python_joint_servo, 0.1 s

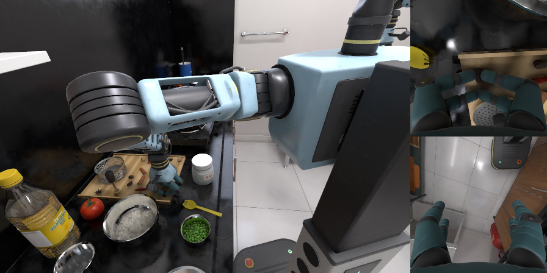R joints 24 126 -10 116 -53 91 105, 331 -402 337, 0 0 -100, 0 100 0, 112, tips 19 -66 131, 19 66 131, -19 66 131, -19 -66 131. L joints 64 121 -108 129 -107 50 79, 191 464 5, 0 0 -100, 39 92 0, 5, tips 19 10 109, 19 -11 109, -19 -7 109, -19 7 109. Torso joints 734. Base. Camera -300 404 535, 83 -16 -54, -22 -97 -5
right.servo_j([0.419, 2.199, -0.172, 2.025, -0.922, 1.583, 1.838])
right.gripper.move(0.112)
right.move_thumb(0.019, -0.066, 0.131)
right.move_index(0.019, 0.066, 0.131)
right.move_middle(-0.019, 0.066, 0.131)
right.move_ring(-0.019, -0.066, 0.131)
left.servo_j([1.109, 2.106, -1.884, 2.251, -1.871, 0.873, 1.384])
left.gripper.move(0.005)
left.move_thumb(0.019, 0.010, 0.109)
left.move_index(0.019, -0.011, 0.109)
left.move_middle(-0.019, -0.007, 0.109)
left.move_ring(-0.019, 0.007, 0.109)
torso.move(0.734)
base.move(0.000, 0.000, 0.000)

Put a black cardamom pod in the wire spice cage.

left.servo_j([1.108, 2.109, -1.882, 2.254, -1.870, 0.874, 1.384])
left.gripper.move(0.000)
left.move_thumb(0.019, 0.008, 0.107)
left.move_index(0.019, -0.007, 0.106)
left.move_middle(-0.019, -0.005, 0.106)
left.move_ring(-0.019, 0.005, 0.106)
